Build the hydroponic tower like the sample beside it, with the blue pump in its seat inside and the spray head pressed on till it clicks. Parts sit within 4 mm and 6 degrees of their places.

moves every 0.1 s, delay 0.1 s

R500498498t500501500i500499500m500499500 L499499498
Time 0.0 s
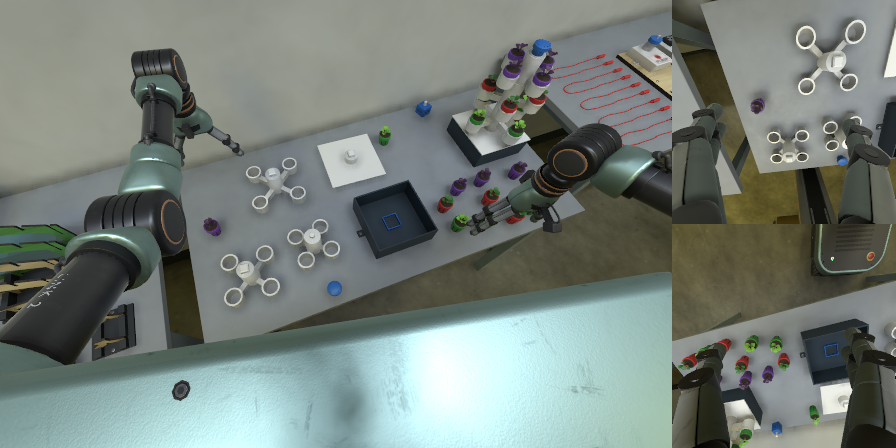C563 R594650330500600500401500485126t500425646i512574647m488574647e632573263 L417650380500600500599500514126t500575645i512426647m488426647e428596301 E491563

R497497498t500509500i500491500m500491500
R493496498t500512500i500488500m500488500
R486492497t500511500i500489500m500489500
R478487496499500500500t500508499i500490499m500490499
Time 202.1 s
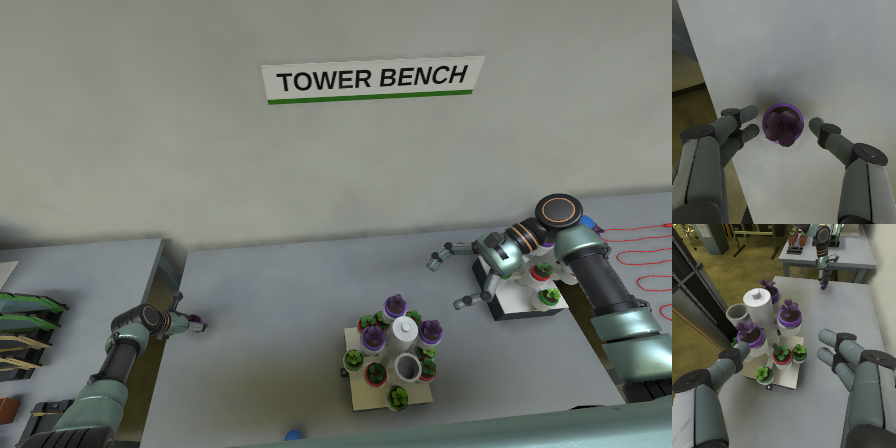C552 R556641324423558472465500594076t500453646i512546646m488546647e608613262 L389723333508594533597500476054t500536645i512464647m488465647e408627249 E495552

Lt500495500i500505500m500505500
Lt500495500i500506500m500505500
Lt500495500i500506500m500505500
Lt500495500i500506500m500505500
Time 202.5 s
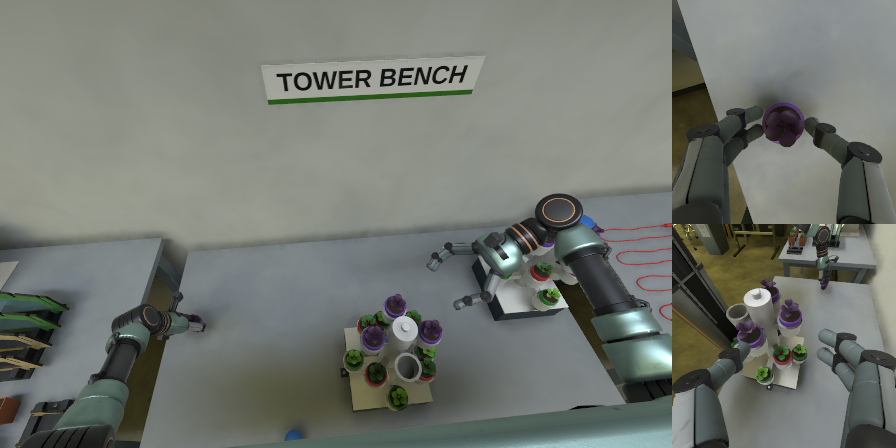C552 R556641324423558472465500594076t500453646i512546646m488546647e608613262 L389723333508594533597500476043t500530645i512470647m488470647e408627250 E495552

Lt500499500i500506500m500505500
Lt500497499i500503499m500502499
Lt500493498i500504498m500504499
L500498499t500489497i500506498m500505498
L500493498
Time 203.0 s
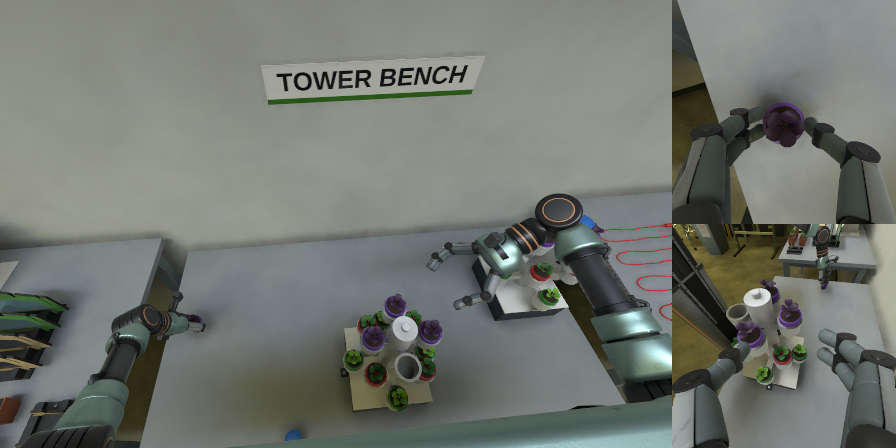C552 R556641324423558472465500594076t500453646i512546646m488546647e608613262 L389723333508594533597500476040t500530646i512473647m488473647e408627250 E495552

L499486496i500507499m500506499
L497478489m500507499
L496472481
L495467472
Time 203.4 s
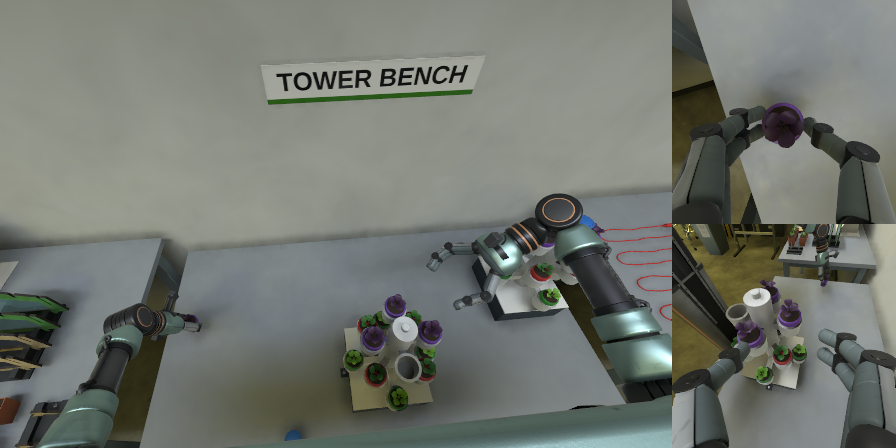C552 R556641324423558472465500594076t500453646i512546646m488546647e608613261 L388717330508594533597500476038t500528645i512472647m488472647e406627244 E495552

L496463467501500499500
L497461463
L500461463
L503461462
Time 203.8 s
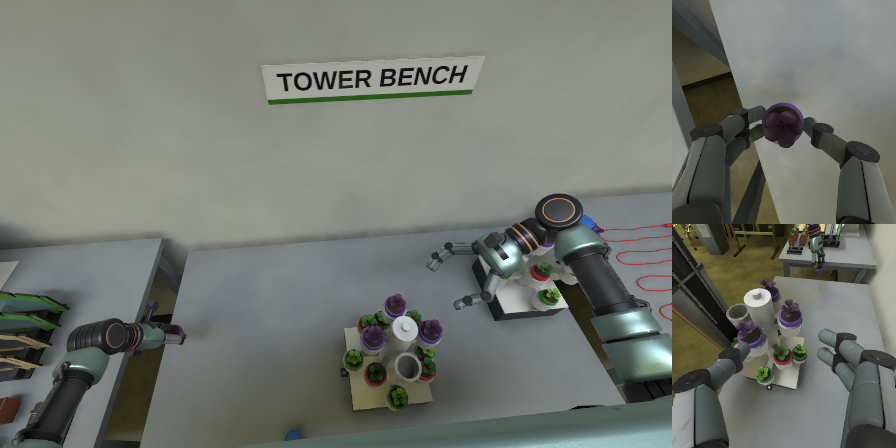C552 R556641324423558472465500594076t500453646i512546646m488546647e608613262 L387702317508594534597500476038t500528645i512473647m488473647e396621226 E495552

L506463463
L508465464
L510469469
L509476476
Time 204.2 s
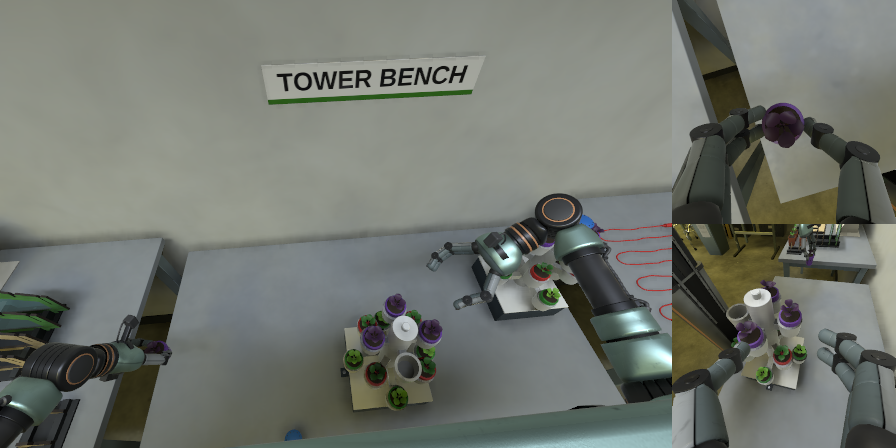C552 R556641325423558472465500594076t500453646i512546646m488546647e608613262 L389689304508594534597500476038t500528645i512473647m488473647e379602211 E495552

L508482483
L505490491
L504494495
hold
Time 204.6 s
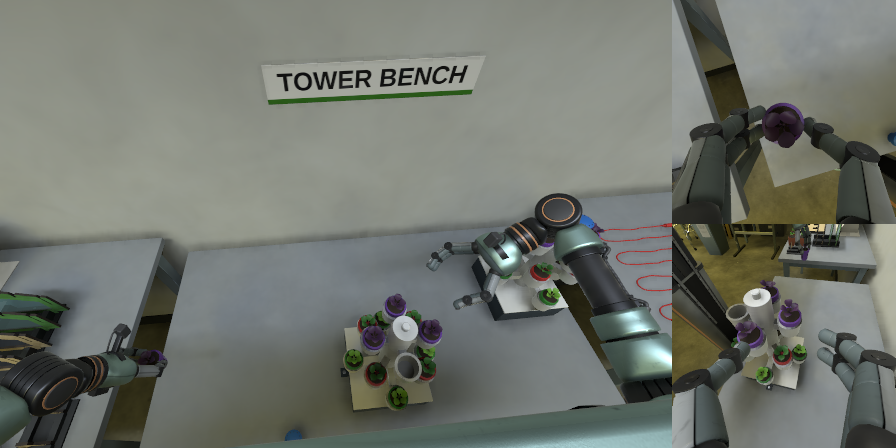C552 R556641325423558472465500594076t500453646i512546646m488546647e608613262 L392681296509594534597500476038t500528645i512473647m488473647e368585211 E495552

hold
hold
B499498500
B497493500
B495485500
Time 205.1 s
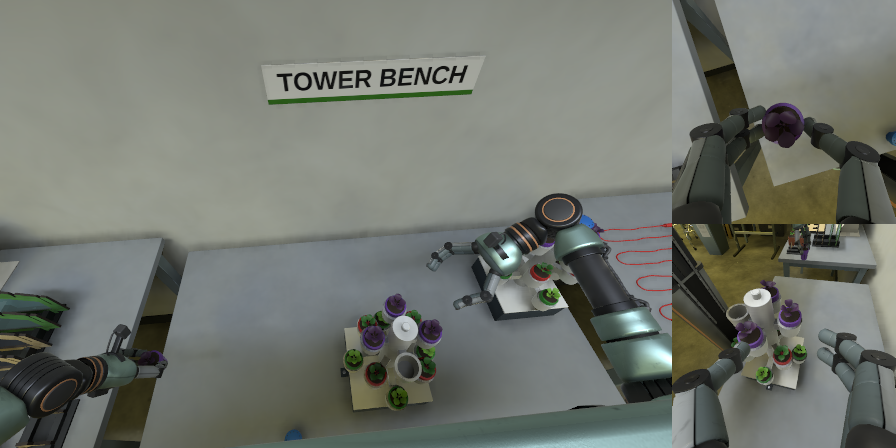C552 R556641325423558472465500594076t500453646i512546646m488546647e608613262 L392681296509594534597500476038t500528645i512473647m488473647e368583212 E495552

B492476500
B489467500
B486460500
B484453500
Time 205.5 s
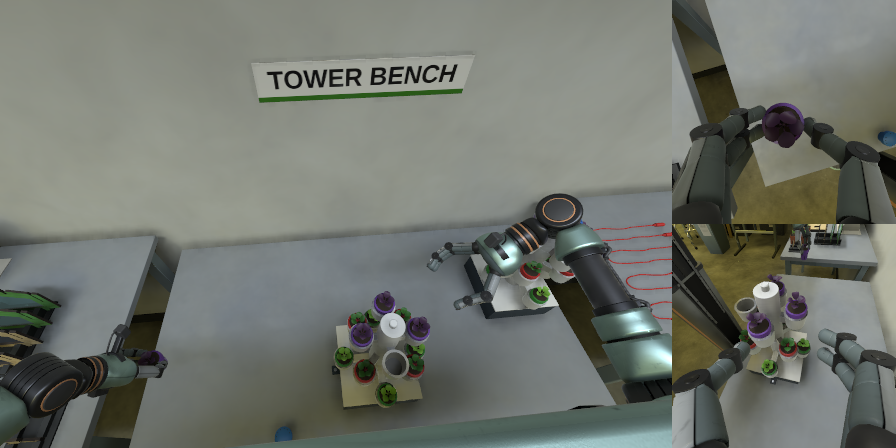C552 R557640324424558472465500594076t500453646i512546646m488546647e610613261 L393681296509594534597499476038t500528645i512473647m488473647e369583211 E495552

B482448500
B480442500
B478438500
B478435500
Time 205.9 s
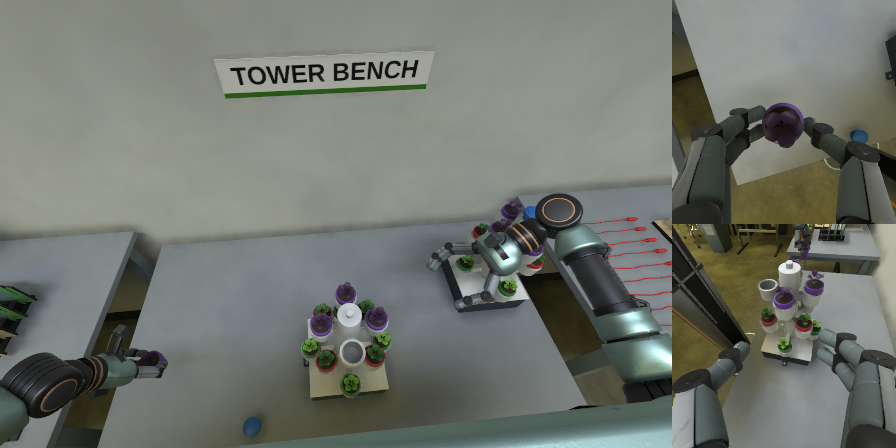C552 R556641324424558472465500594076t500453646i512546646m488546647e609613262 L393681296509594534597500476038t500528645i512473647m488473647e368583212 E495552

B476431500
B476430500
B476430500
B476429500
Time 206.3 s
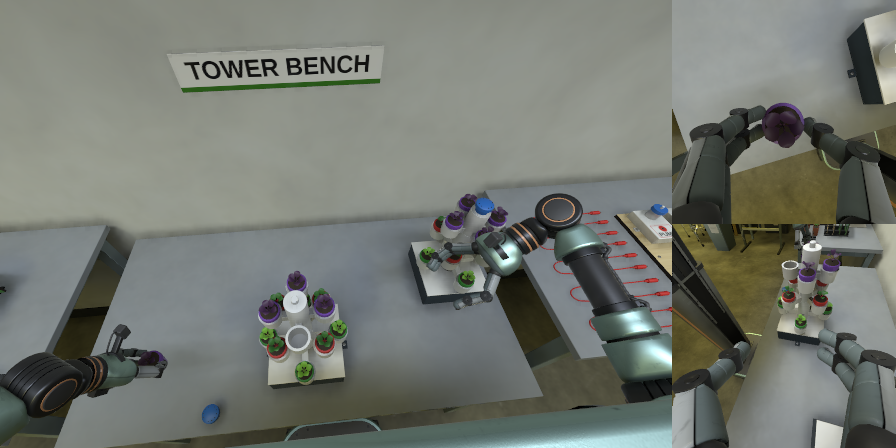C552 R556641324423558472465500594076t500453646i512546646m488546647e608613262 L392681296509594534597500476038t500528645i512473647m488473647e367583212 E495552

B476432500
B477434500
B478437500
B480441500
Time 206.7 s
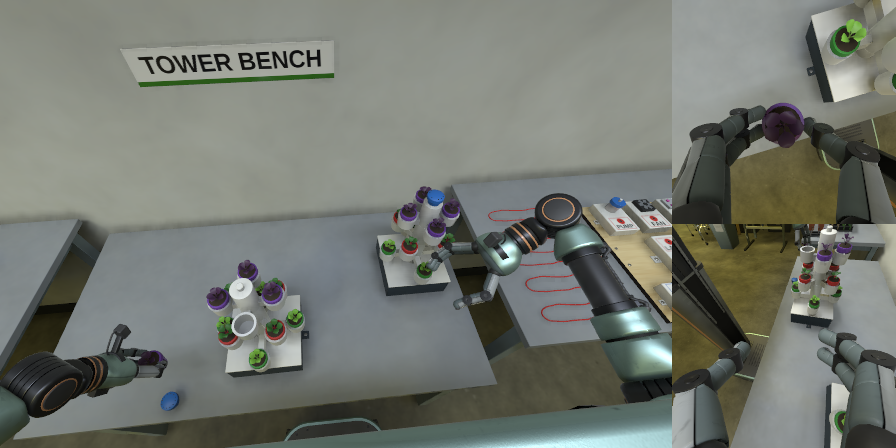C552 R556641325423558472465500594076t500453646i512546646m488546647e608613262 L392681296509594534597500476038t500528645i512473647m488473647e367583212 E495552

B481446500
B484454500
B486461500
B489467500
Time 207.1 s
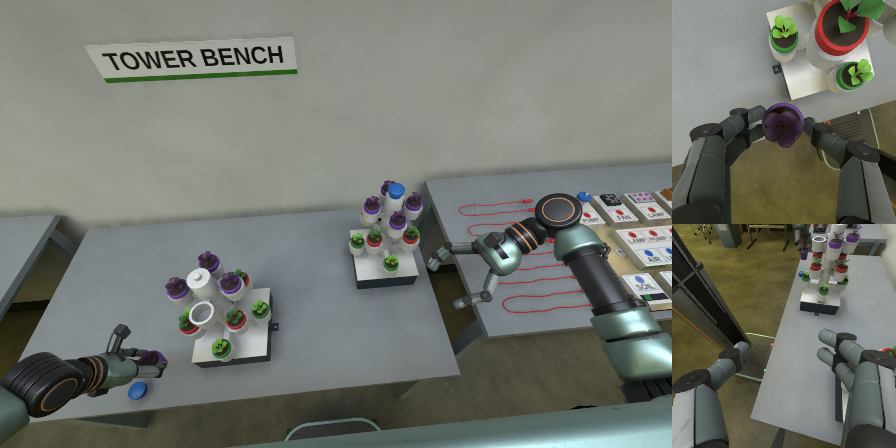C552 R555641325423557472465500594076t500453646i512546646m488546647e606613263 L391680296508594534597500476038t500528645i512473647m488473647e366583212 E495552

B492476500
B494483500
B497491500
hold
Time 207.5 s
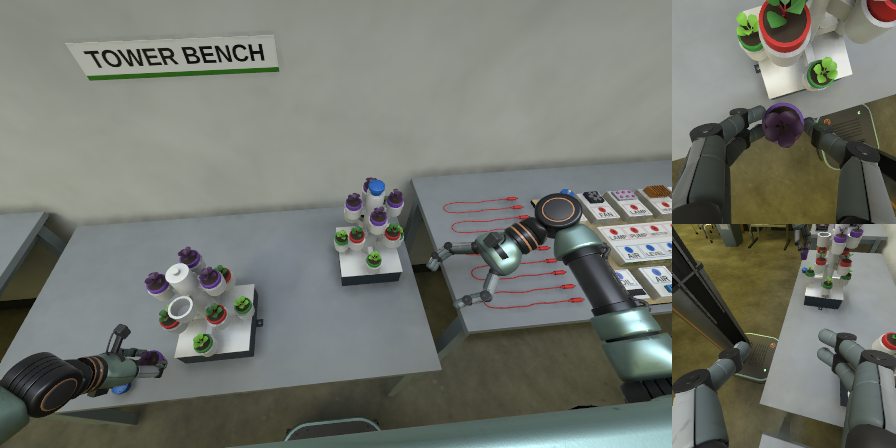C552 R556641325423557472465500594076t500453646i512546646m488546647e607613262 L392681296508594534597500476038t500528645i512473647m488473647e366583212 E495552

hold
hold
hold
hold
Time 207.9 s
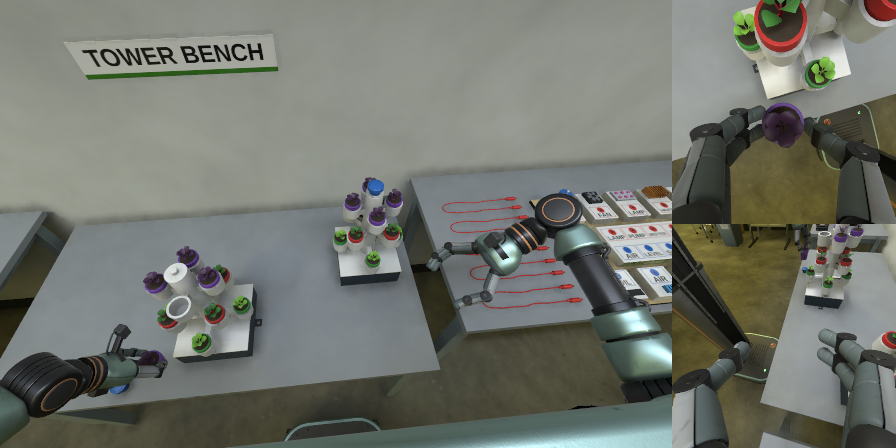C552 R556641325423558472465500594076t500453646i512546646m488546647e608613262 L392681296509594534597500476038t500528645i512473647m488473647e368583212 E495552

hold
hold
hold
R500499499
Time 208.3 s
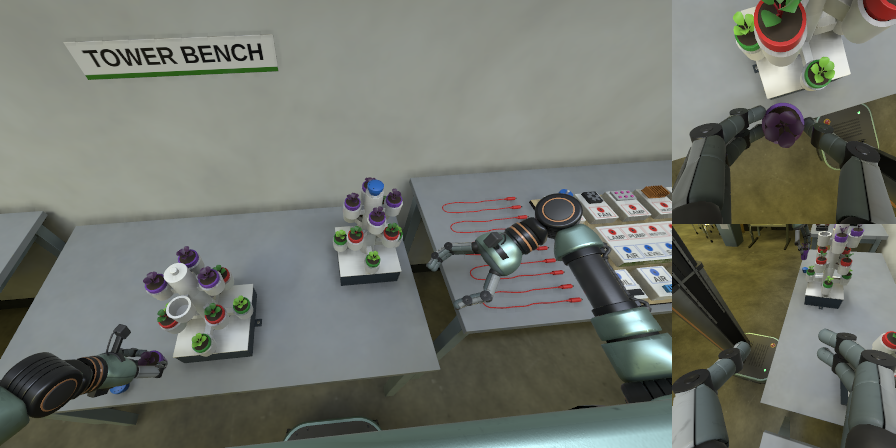C552 R556641325423558472465500594076t500453646i512546646m488546647e608613262 L392681296509594534597500476038t500528645i512473647m488473647e367583212 E495552

hold
L501497499
L504493498498500500500
L508486498494499501500
